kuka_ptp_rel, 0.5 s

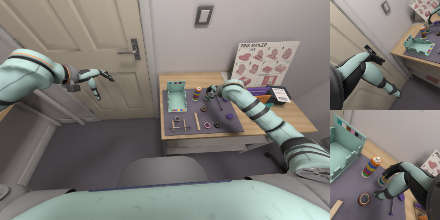R joints 22 51 -24 108 54 -81 76, 498 -291 918, 5 13 -99, 98 -19 2, 49, tips 13 10 105, 20 71 105, 5 71 105. L joints 36 77 -23 130 91 -74 61, 424 220 1098, 3 -19 -98, -93 36 -10, 81, tips 13 10 103, 18 -89 104, 3 -90 105. Torso joints 318. Base. Camera 93 -4 1433, 53 -3 -84, -6 -100 0

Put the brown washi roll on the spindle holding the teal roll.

R: PTP_REL {A1 -2.93, A2 -2.92, A3 -5.99, A4 -3.14, A5 -9.16, A6 4.39, A7 -5.47}
R: GRIP(48.0)
R: SET_thumb({thumb_x 0.0, thumb_y -1.5, thumb_z 0.0})
R: SET_index({index_x -0.1, index_y -2.0, index_z -0.1})
R: SET_middle({middle_x 0.0, middle_y -1.0, middle_z 0.0})
L: PTP_REL {A1 0.00, A2 -0.02, A3 -0.01, A4 -0.05, A5 0.00, A6 0.01, A7 -0.05}
